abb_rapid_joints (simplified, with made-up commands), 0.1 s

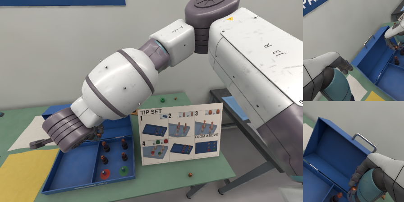R joints 129 6 -113 123 -125 83 -60, 521 178 192, 5 -2 -100, 100 7 5, 9, tips 22 40 153, 30 70 154, 6 70 155. L joints 79 110 -52 125 108 -52 -10, 487 497 357, 1 1 -100, -90 44 -1, 119, tips 22 14 152, 30 -130 154, 6 -130 154. Torso joints 479. Base. Head -10 42. Camera 199 -14 648, 73 -13 -67, -17 -98 0
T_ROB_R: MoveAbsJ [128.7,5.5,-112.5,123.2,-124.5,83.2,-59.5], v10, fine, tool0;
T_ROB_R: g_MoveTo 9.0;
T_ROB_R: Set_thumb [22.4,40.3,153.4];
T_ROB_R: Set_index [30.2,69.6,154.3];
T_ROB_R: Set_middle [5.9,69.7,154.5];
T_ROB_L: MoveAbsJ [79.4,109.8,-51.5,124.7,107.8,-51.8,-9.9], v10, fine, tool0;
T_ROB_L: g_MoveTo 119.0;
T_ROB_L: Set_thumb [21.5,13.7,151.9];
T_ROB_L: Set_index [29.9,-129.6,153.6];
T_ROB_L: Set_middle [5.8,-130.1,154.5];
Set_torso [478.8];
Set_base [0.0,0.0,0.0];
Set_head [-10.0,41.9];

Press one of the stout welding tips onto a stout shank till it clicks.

T_ROB_R: MoveAbsJ [125.4,4.2,-115.4,120.5,-128.6,81.9,-58.5], v300, fine, tool0;
T_ROB_R: g_MoveTo 0.0;
T_ROB_R: Set_thumb [22.4,54.3,149.3];
T_ROB_R: Set_index [29.7,63.2,151.9];
T_ROB_R: Set_middle [6.5,62.7,151.1];
T_ROB_L: MoveAbsJ [79.5,109.9,-51.6,124.7,107.9,-51.7,-10.0], v10, fine, tool0;
Set_base [0.1,0.0,0.0];
